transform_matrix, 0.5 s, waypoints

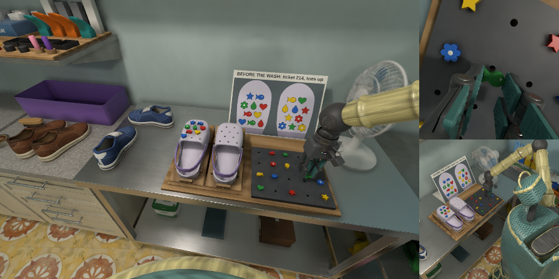R 662 -129 76, 0 0 -100, -35 94 0, 24. Base. Camera 127 32 614, 68 29 -67, 39 -92 0
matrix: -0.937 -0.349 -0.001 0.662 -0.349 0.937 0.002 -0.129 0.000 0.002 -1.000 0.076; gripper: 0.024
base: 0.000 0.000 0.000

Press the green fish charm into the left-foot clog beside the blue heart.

matrix: -0.465 -0.885 0.001 0.646 -0.885 0.465 0.002 -0.051 -0.003 0.000 -1.000 0.153; gripper: 0.018
